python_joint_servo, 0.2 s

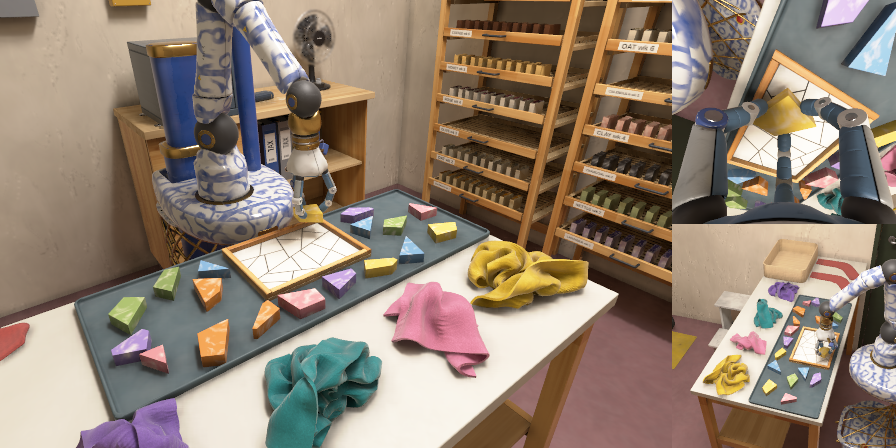R joints -38 4 -23 132 3 44 13, 359 84 83, 0 1 -100, 100 0 0, 44, tips 0 -30 146, 25 15 146, -27 16 146. Torso joints 496. Base. Camera 1124 -415 531, -70 53 -48, 60 80 -1
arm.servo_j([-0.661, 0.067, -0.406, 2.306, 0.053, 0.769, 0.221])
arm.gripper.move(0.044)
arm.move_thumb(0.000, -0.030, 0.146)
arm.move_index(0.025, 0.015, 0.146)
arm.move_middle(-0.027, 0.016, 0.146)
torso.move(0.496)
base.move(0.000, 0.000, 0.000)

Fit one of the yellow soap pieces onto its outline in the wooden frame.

arm.servo_j([-0.620, 0.059, -0.461, 2.317, 0.038, 0.773, 0.545])
arm.gripper.move(0.029)
arm.move_thumb(0.000, -0.023, 0.144)
arm.move_index(0.018, 0.012, 0.144)
arm.move_middle(-0.019, 0.010, 0.143)
